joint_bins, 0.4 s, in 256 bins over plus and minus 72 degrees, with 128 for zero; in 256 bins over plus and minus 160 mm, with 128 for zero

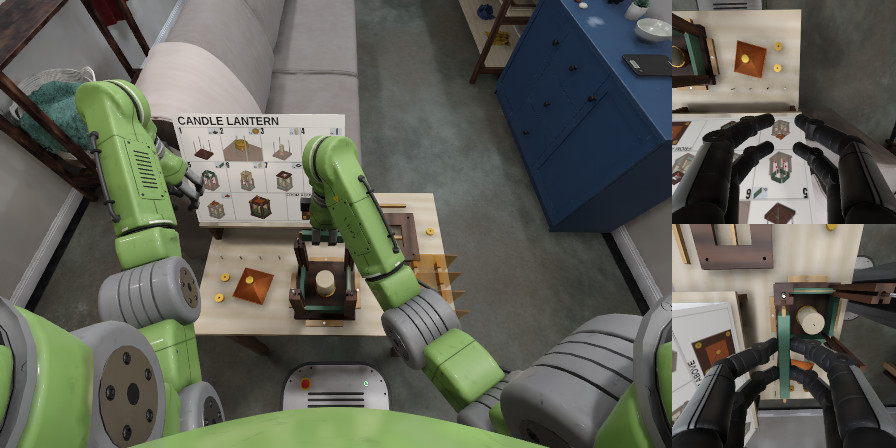R joints -30 -8 59 68 116 159 -38, 438 30 1034, -2 8 -100, -100 -1 2, 7, tips 19 -11 146, 18 12 146, -18 11 146, -18 -11 146. L joints 20 -10 91 32 119 149 6, 493 349 1097, 0 0 -100, 5 100 0, 21, tips 18 19 147, 18 -18 146, -18 -19 147, -18 19 147. Torso joints 832. Base. Camera 101 2 1662, 50 0 -87, 0 -100 0

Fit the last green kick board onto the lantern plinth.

128 129 126 129 129 126 129 0 128 128 128 128 128 128 128 128 128 128 128 128 128 128 128 128 128 128 128 43 128 128 128 128 128 128 128 128 128 128 128 128 128 128 128 128
